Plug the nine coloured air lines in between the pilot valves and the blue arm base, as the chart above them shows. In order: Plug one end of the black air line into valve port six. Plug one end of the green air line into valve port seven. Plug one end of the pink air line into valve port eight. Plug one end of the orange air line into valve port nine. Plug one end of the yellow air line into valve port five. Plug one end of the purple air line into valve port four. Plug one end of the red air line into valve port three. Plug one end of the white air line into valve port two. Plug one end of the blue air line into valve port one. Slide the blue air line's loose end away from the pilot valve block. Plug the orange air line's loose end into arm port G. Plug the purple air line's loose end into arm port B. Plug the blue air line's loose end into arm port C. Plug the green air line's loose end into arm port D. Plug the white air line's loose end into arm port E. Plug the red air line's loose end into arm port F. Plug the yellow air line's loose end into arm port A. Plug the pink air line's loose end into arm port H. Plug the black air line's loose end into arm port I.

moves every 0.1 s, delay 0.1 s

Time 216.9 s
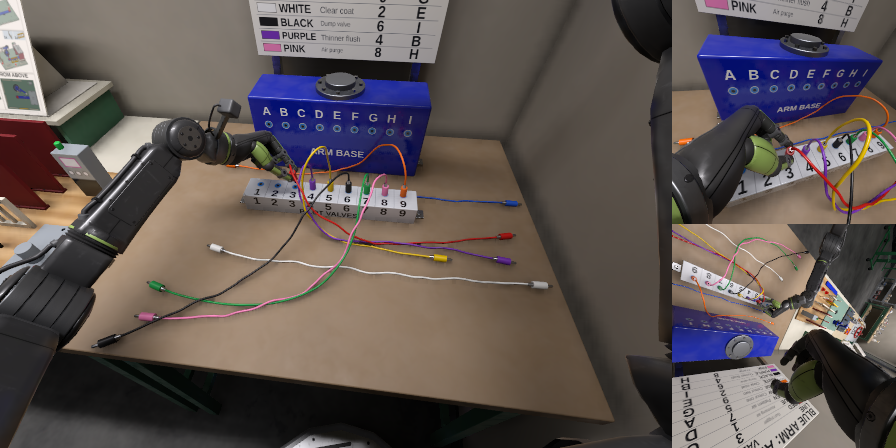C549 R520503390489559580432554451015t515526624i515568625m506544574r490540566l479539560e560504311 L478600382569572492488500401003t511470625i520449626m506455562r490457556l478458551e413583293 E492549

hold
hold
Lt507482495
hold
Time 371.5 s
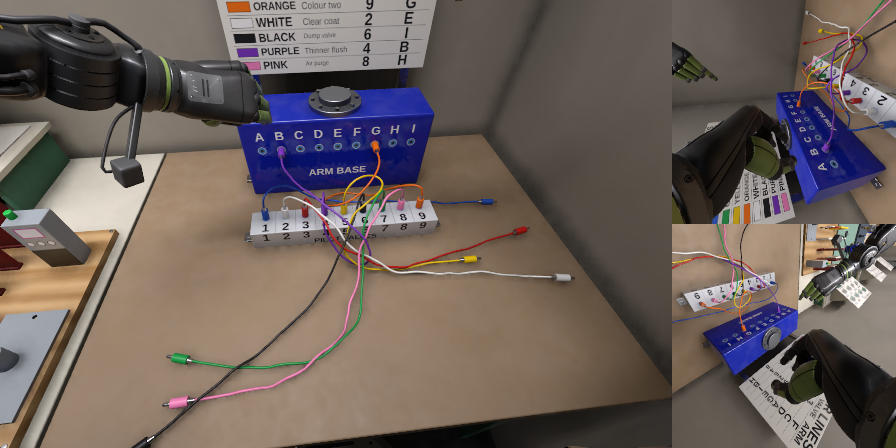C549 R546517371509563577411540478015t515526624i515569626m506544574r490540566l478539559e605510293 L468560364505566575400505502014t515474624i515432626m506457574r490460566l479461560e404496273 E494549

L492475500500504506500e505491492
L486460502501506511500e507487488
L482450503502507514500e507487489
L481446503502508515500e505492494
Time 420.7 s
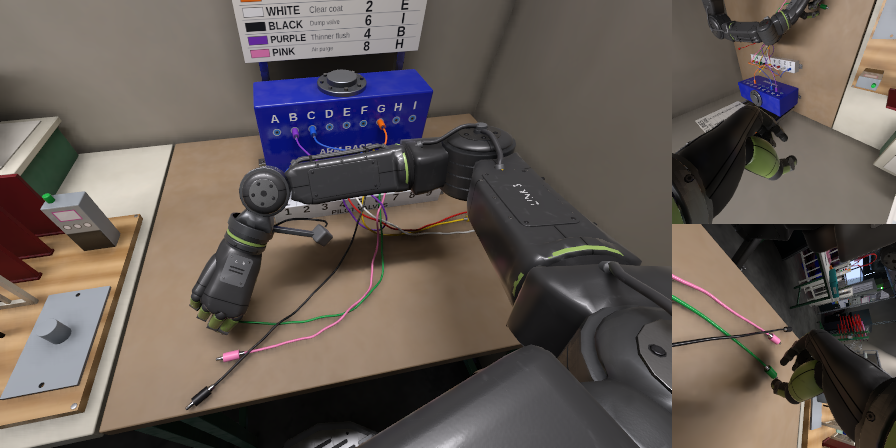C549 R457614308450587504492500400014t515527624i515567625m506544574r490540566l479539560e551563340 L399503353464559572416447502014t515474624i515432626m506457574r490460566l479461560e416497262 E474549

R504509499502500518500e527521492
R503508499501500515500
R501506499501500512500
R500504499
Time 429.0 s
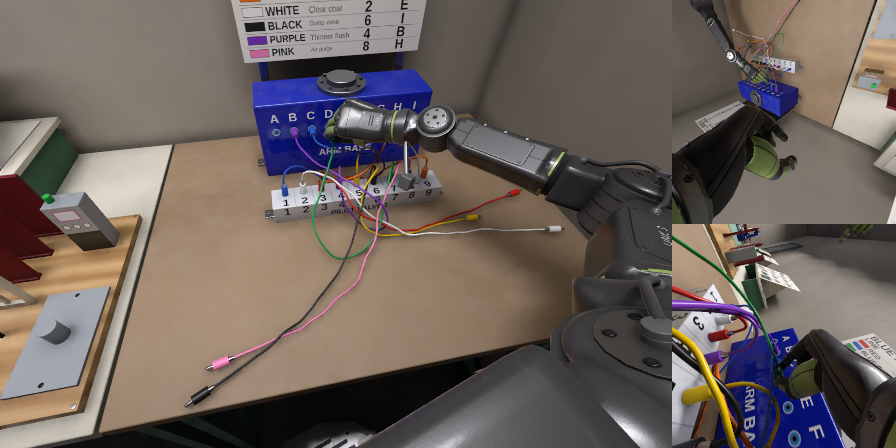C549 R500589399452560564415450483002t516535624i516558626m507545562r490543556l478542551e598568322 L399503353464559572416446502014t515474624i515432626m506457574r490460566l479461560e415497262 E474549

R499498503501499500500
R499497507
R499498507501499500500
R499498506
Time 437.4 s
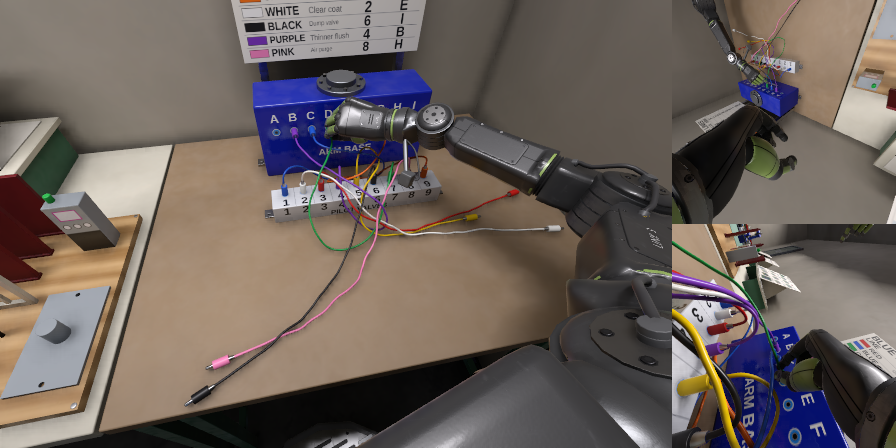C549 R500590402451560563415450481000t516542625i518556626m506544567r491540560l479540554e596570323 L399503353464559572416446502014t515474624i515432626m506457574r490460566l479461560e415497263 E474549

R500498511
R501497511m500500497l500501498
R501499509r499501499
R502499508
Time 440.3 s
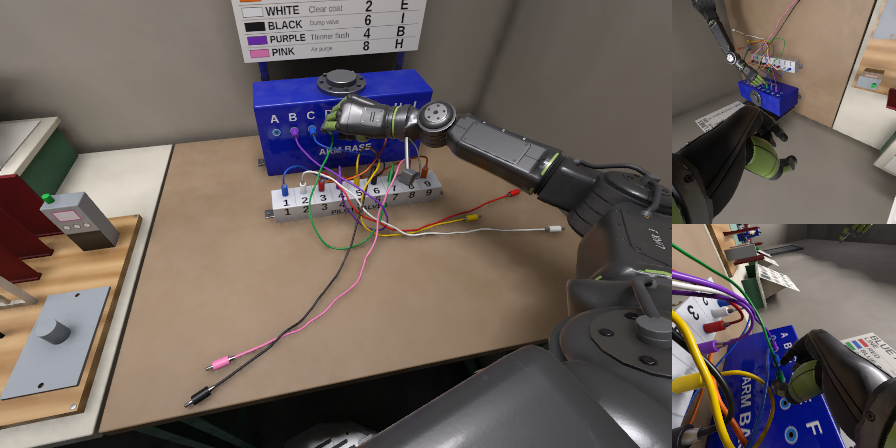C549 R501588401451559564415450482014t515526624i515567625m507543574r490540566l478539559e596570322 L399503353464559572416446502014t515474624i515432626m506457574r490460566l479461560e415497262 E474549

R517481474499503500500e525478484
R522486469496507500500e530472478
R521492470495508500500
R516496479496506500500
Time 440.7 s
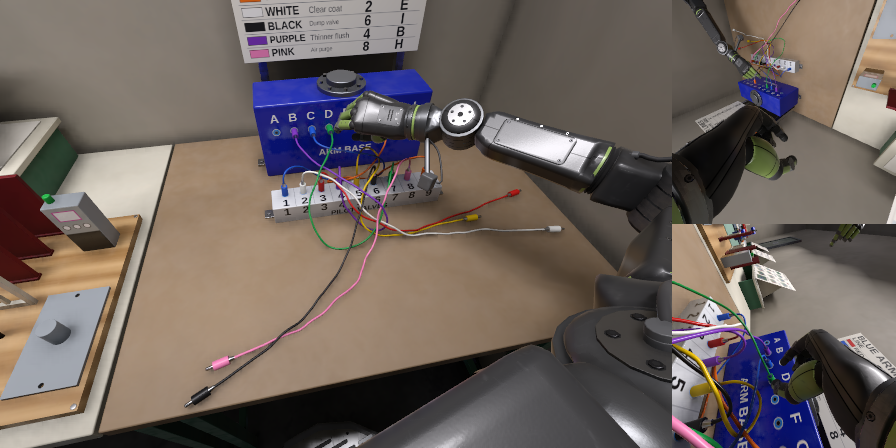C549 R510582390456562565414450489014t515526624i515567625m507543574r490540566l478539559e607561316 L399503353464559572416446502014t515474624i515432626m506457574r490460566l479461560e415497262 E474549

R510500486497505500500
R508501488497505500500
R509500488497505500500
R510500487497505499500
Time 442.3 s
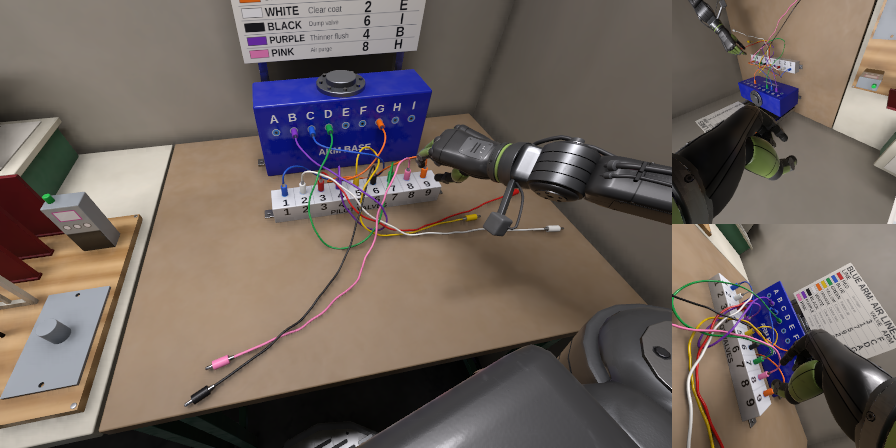C549 R550590369490581558423457547014t515527624i515567625m507543574r490540566l478539559e626546280 L399503353464559572416446502014t515474624i515432626m506457574r490460566l479461560e415497262 E474549

R546509484490517499500e504489466
R546508484490516500500e501489469
R547508485490516499500
R548508485491517499500
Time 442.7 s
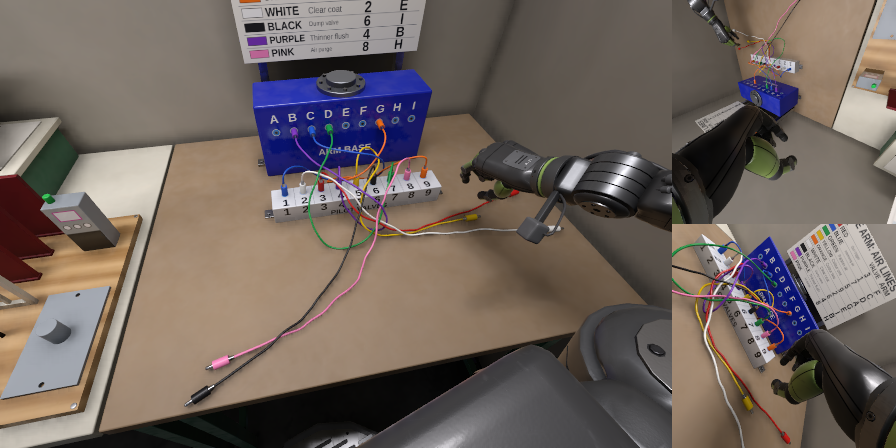C549 R571594362503589546438465570014t515527624i515567625m507543574r490540566l478539559e628542265 L398503354464559572416446502014t515474624i515432626m506457574r490460566l479461560e415497263 E474549

R547508485491517499500
R547508485490517499500
R547508485490517499500
R546508487491517499500e497490488
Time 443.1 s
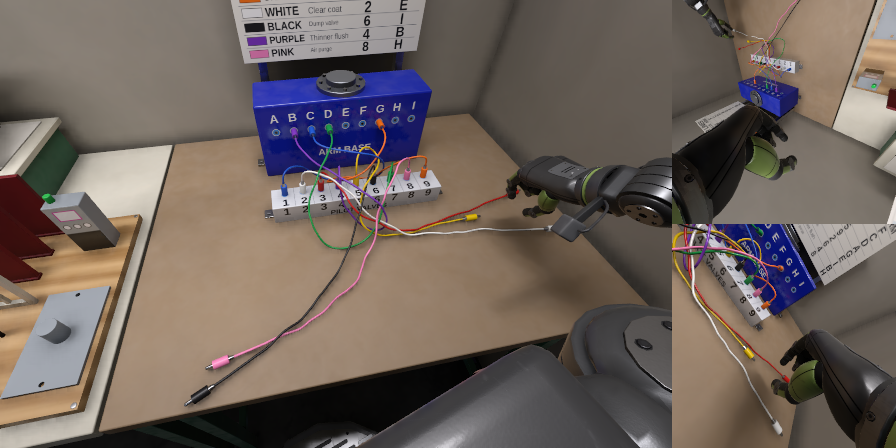C549 R592598356514594531458477588014t515527624i515567625m507543574r490540566l478539559e627536255 L399503354464559572416446502014t515474624i515432626m506457574r490460566l479461560e415497263 E474549

R541507494491516499500e499495497
R536506502490516499500
R529506511490516499500
R522507517492515499500
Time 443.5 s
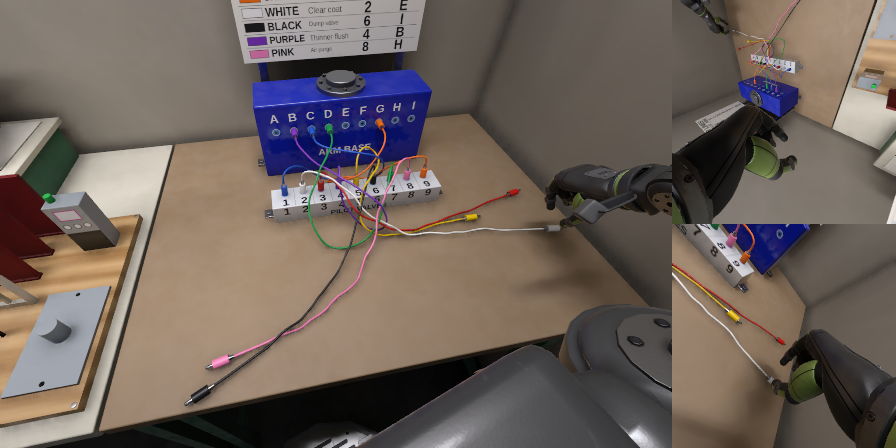C549 R609602354520597513480491598014t515526624i515567625m507543574r490540566l478539559e626533254 L399503354464559572416446502014t515474624i515432626m506457574r490460566l479461560e415497263 E474549

R515512516494512499500
R510514511496508499500
R504513505498504499500
R501510501
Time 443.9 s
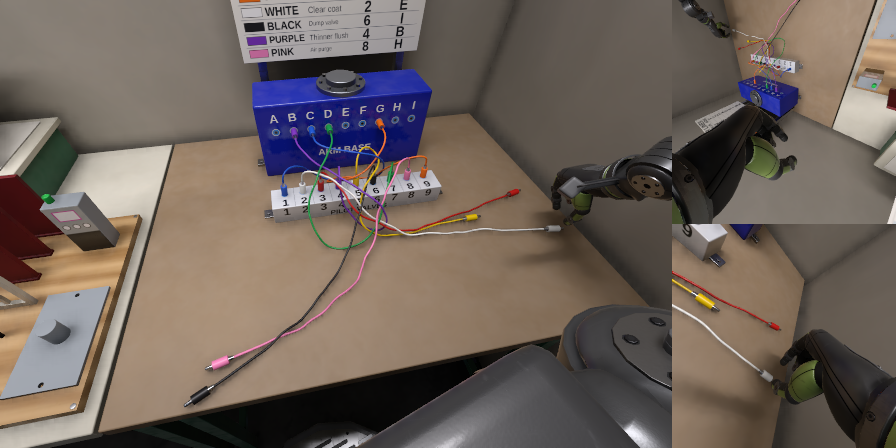C549 R616608359521598501496500600014t515527624i515567625m507543574r490540566l478539559e627535264 L398503354464559572416446502014t515474624i515432626m506457574r490460566l479461560e415497262 E474549

R499505498500500499500
R499500498
R499498499500500500500
hold
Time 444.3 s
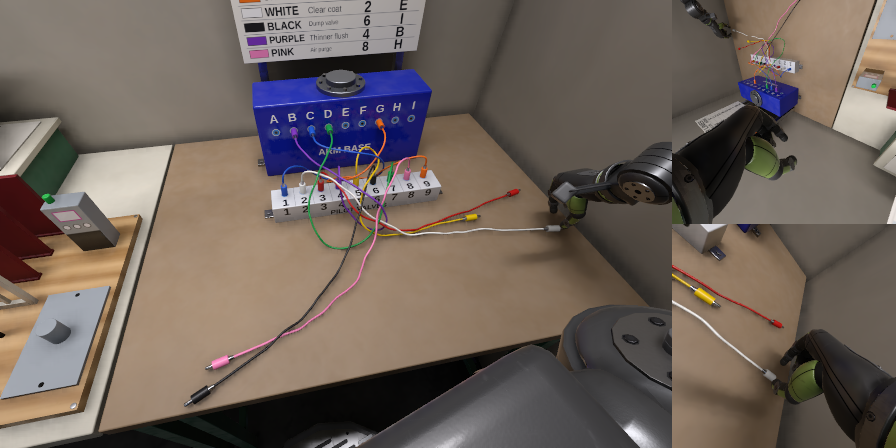C549 R616610359522598501496500600014t515527624i515567625m507543574r490540566l478539559e627536267 L398503354464559572416446502014t515474624i515432626m506457574r490460566l479461560e415497263 E474549

hold
hold
R498501499500500496500
R497503499501500491500
R496505498501500485500
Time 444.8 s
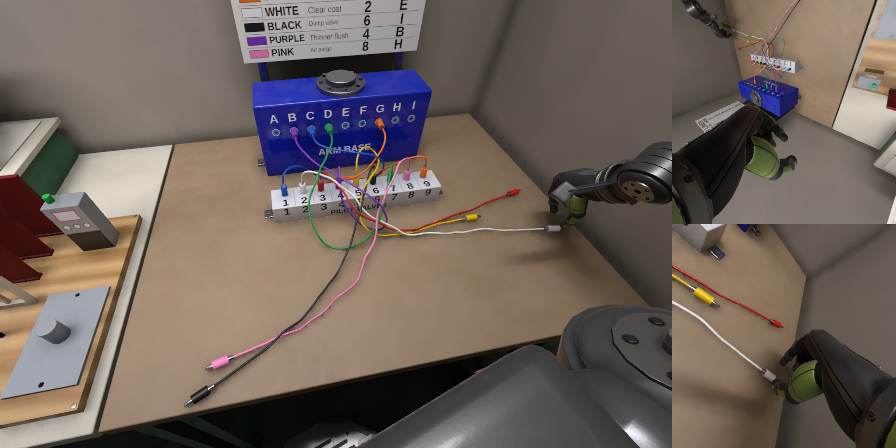C549 R616610360524597501496500600014t515527624i515567625m507543574r490540566l478539559e627536267 L398503354464559572416446502014t515474624i515432626m506457574r490460566l479461560e415497263 E474549

R496506498501500482500
R496508499501500481500
R496508499501500480500
R496509499501500480500
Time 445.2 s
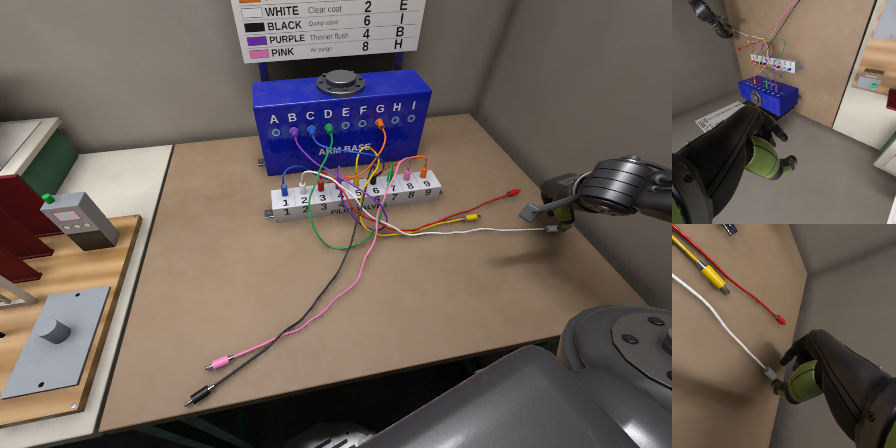C549 R615613359546589502496500600014t515527624i515567625m507543574r490540566l478539559e627538273 L398503354464559572416446502014t515474624i515432626m506457574r490460566l479461560e415497263 E474549

R496508499501499481500
R497507499501499485500
R498505499501500489500
R499503498500500494500
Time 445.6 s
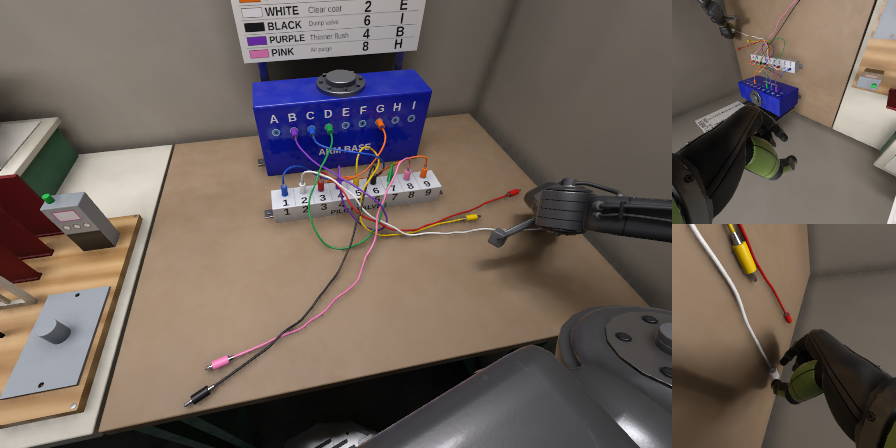C549 R615617359568573503496500600014t515527624i515567625m507543574r490540566l478539559e625542282 L398503354464559572416446502014t515474624i515432626m506457574r490460566l479461560e415497262 E474549

R500502499
R500502499
R500502499
R499503498
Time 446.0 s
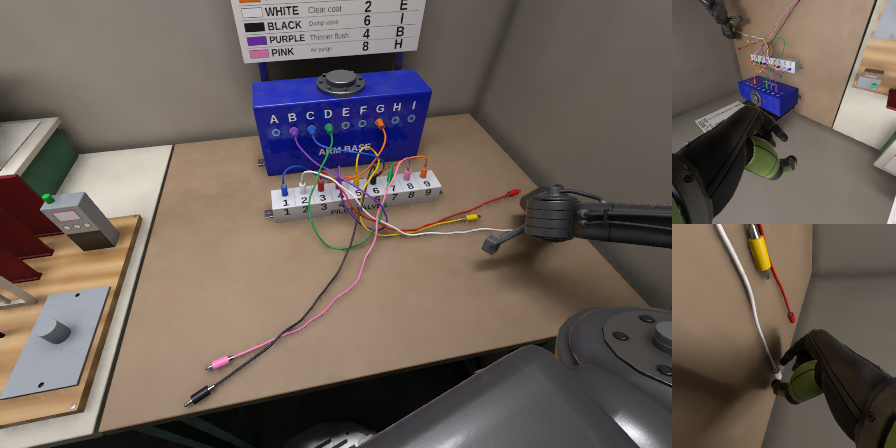C549 R615618359572570503496500600014t515527624i515567625m507543574r490540566l478539559e625543285 L399503354464559572416446502014t515474624i515432626m506457574r490460566l479461560e415497262 E474549

R499503498
R500502499
R500500499
hold
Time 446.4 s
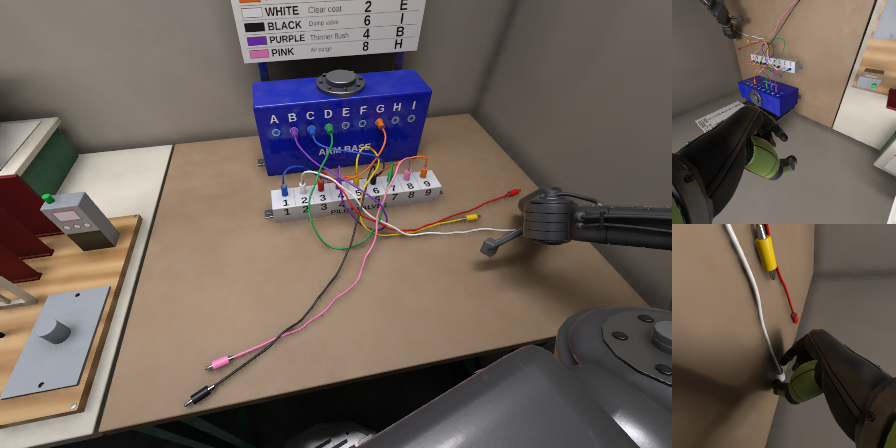C549 R615620359572570503496500600014t515526624i515567625m507543574r490540566l478539559e625543286 L398503354464559572416446502014t515474624i515432626m506457574r490460566l479461560e415497263 E474549

hold
R500501499
R500503499
Rt501500501
hold
Rt502499501
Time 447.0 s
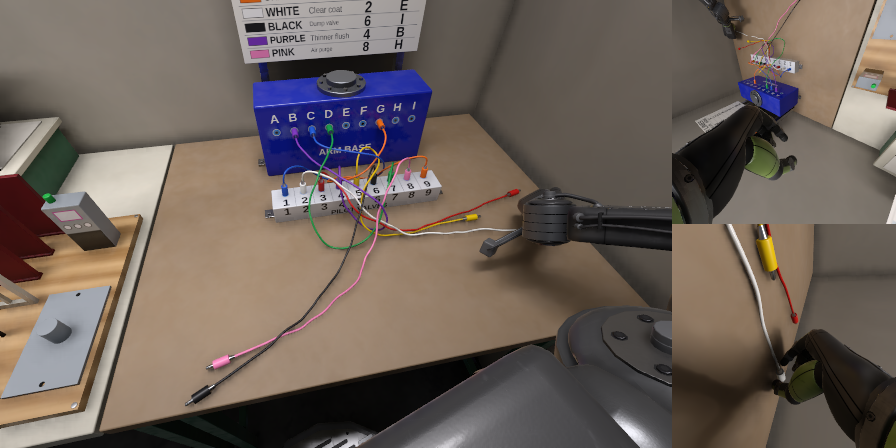C549 R615620360572569504496499600013t514527624i515567625m507543574r490540566l478539559e625543286 L399503354464559572416446502014t515474624i515432626m506457574r490460566l479461560e415497263 E474549

Ri500501501
Rt503499500
R500501498
R501500498t502506500i500495500
Ri501494500
Rt501506500i501493500
R500500498t501506500i501492500
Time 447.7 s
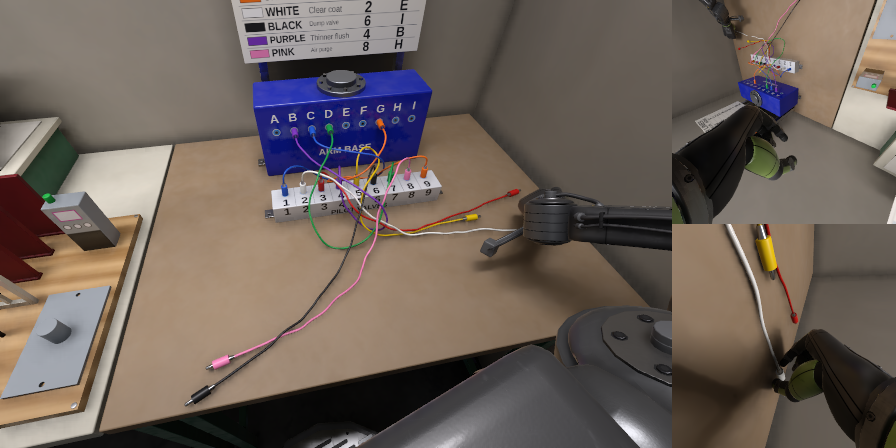C549 R615620360572569504495499600010t514530625i515565626m507543574r490540566l478539559e625543286 L399503354464559572416446502014t515474624i515432626m506457574r490460566l479461560e415497263 E474549

Rt500506499i501491499
Rt500506500i501490499
Rt500502500
Rt502511497i503485495m500500499r500501499l500500499
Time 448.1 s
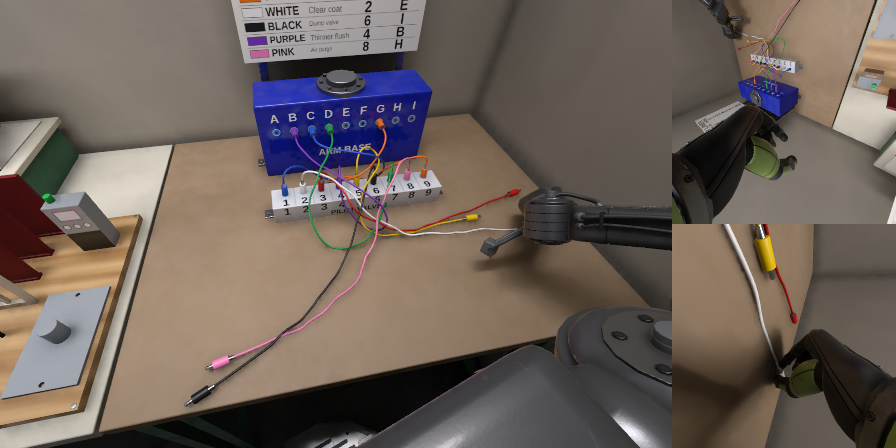C549 R615620360572569504495499600002t515535625i515561627m507543574r490540566l478539559e625543286 L399503354464559572416446502014t515474624i515432626m506457574r490460566l479461560e415497263 E474549

R500501498t503521491i505475489m500500497r500500497l501500497
Rt504529486i506469484
Ri506470485m500500497r500500497
Rt503529487i506469485m500500497r500500497l501501498
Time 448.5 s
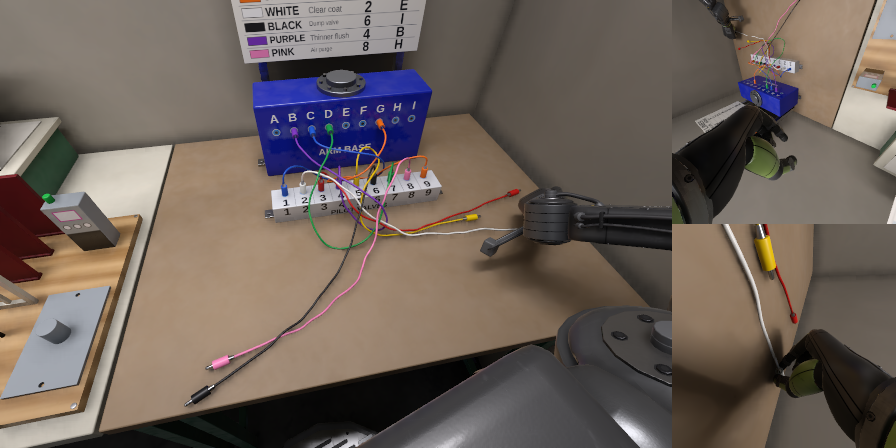C549 R615620360572569504496499600000t515536624i516558626m507544572r490540564l479539557e625543286 L399503354464559572416446502014t515474624i515432626m506457574r490460566l479461560e415497263 E474549

Rt503528488m500500497r500500497l501501498
Rm500500497r500500497l500500498
Rm500500497r500500497l500500498
R500500498
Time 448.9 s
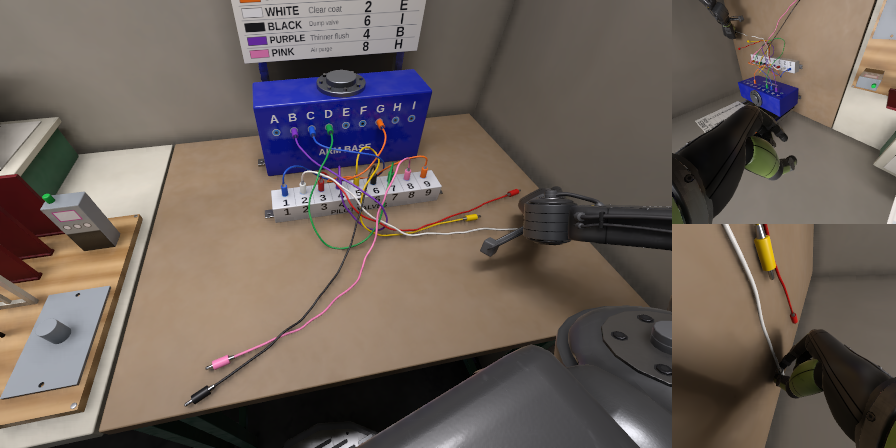C549 R615620360572569504496499600000t515536624i516558626m507544568r490540560l479540554e625543286 L399503354464559572416446502014t515474624i515432626m506457574r490460566l479461560e415497263 E474549

R500496498m500500497r500501497l500501498
R499490498
R498480499t503525490i505472488m500500497l500501498
R496474499501498500500t502517494i503480492m500501498r499501499e503497487
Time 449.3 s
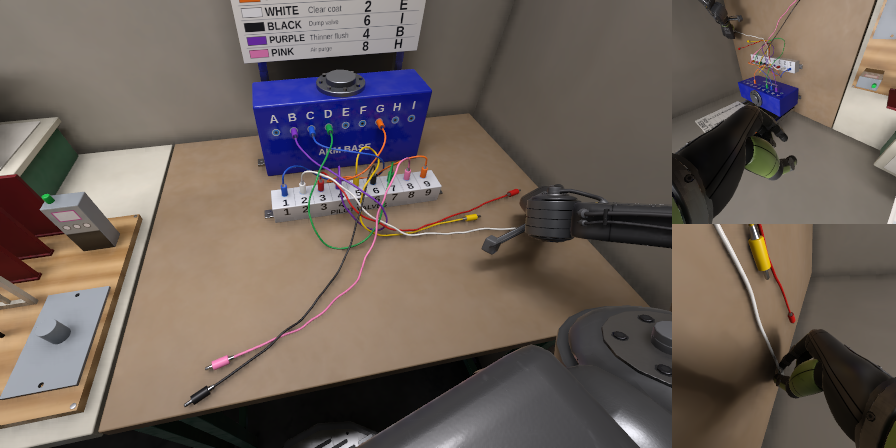C549 R615617359572570503496500600000t515536624i516558626m507544565r491541557l479541552e625543285 L399503354464559572416446502014t515474624i515432626m506457574r490460566l479461560e415497262 E474549

R491473501502493502500t502514495i502484494l500501499e504496482
R486477502502489503500r499501499
R482480503503485504500r500502499
R479483504504483505500
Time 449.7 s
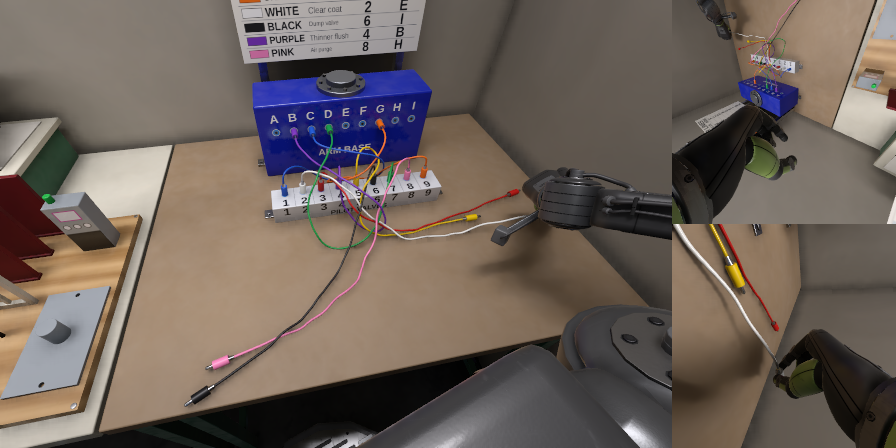C549 R610607361569572513484497599001t515535624i516558626m507545563r490542556l478542551e626541278 L398503353464559572416446502014t515474624i515432626m506457574r490460566l479461560e415497262 E474549

R477483504504482505500
R477483504504482505500
R478484504504482505500t502516495i503483494
R478484504504482506500t503519493i504480492
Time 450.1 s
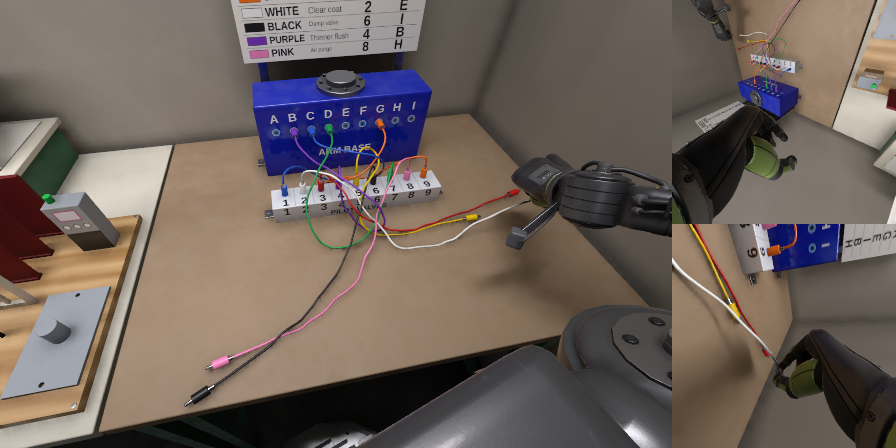C549 R600601364557575534459489591001t515535624i516558626m507545563r490543556l478542551e627538271 L398503354464559572416446502014t515474624i515432626m506457574r490460566l479461560e415497263 E474549

R478484504504482506500t502515495i503485494
R478484504504482505500t502518494i502482493
R479484505504482505500t503521493i501479492
R477484506504482505500t503519494i502481493
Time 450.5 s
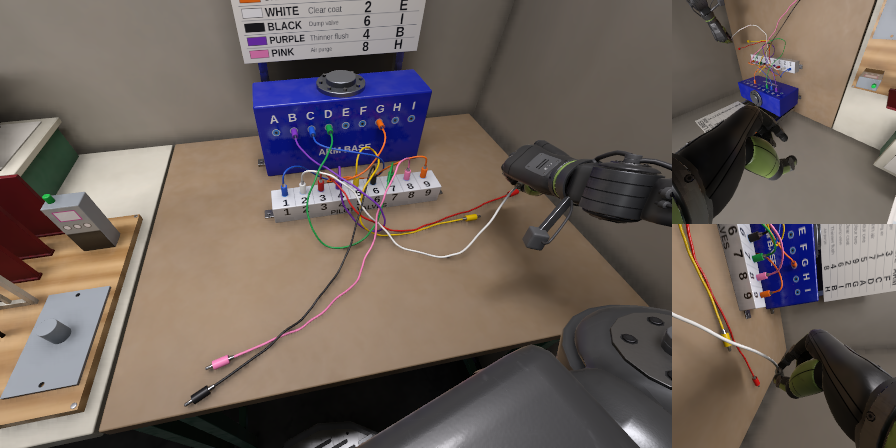C549 R590594367540576552438481576001t515535624i516558626m507545563r490543556l478542551e627535266 L399503354464559572416446502014t515474624i515432626m506457574r490460566l479461560e415497263 E474549

R473486507504482506500t503516495i502483494
R469487508504482506500t503514495i502484494
R464489510504482505500t503515495
R460490512504482505500
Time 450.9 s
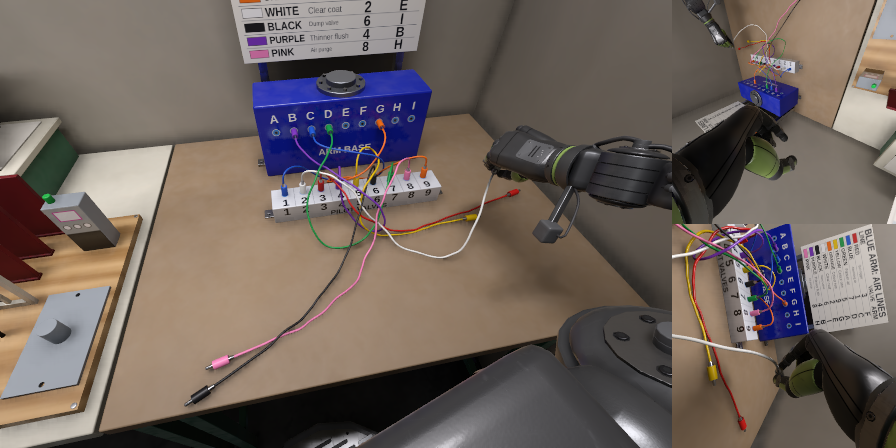C549 R578589371518575564422471555001t515535625i516558626m507545563r490543556l478542551e627533267 L399503354464559572416446502014t515474624i515432626m506457574r490460566l479461560e415497263 E474549

R457490512504482505500i502485495
R458490512504482505500
R458490512504482505500
R458490513504482506500
